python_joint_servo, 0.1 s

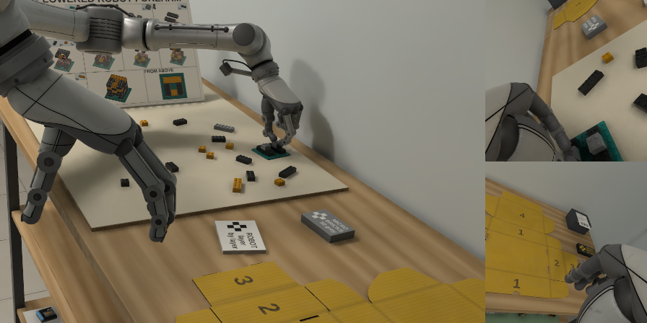R joints 60 110 -47 117 -86 61 -148, 493 -400 279, 0 0 -100, 100 0 0, 104, tips 9 -10 133, 25 112 135, 7 113 135, -11 113 131. L joints 43 61 -32 73 93 -62 -41, 721 468 31, 6 -1 -100, -69 72 -5, 1, tips 18 -39 122, 19 -64 124, 7 -48 68, -11 -47 61. Torso joints 670. Base. Camera 619 -997 598, 2 92 -39, 100 2 8
right.servo_j([1.047, 1.915, -0.824, 2.046, -1.505, 1.058, -2.581])
right.gripper.move(0.104)
right.move_thumb(0.009, -0.010, 0.133)
right.move_index(0.025, 0.112, 0.135)
right.move_middle(0.007, 0.113, 0.135)
right.move_ring(-0.011, 0.113, 0.131)
left.servo_j([0.754, 1.070, -0.556, 1.271, 1.631, -1.084, -0.712])
left.gripper.move(0.001)
left.move_thumb(0.018, -0.039, 0.122)
left.move_index(0.019, -0.064, 0.124)
left.move_middle(0.007, -0.048, 0.068)
left.move_ring(-0.011, -0.047, 0.061)
torso.move(0.670)
base.move(0.000, 0.000, 0.000)

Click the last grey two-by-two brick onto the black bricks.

right.servo_j([1.048, 1.919, -0.824, 2.048, -1.503, 1.058, -2.581])
left.servo_j([0.753, 1.074, -0.560, 1.282, 1.622, -1.084, -0.693])
left.gripper.move(0.000)
left.move_thumb(0.019, -0.046, 0.120)
left.move_index(0.020, -0.057, 0.121)
left.move_ring(-0.011, -0.047, 0.060)
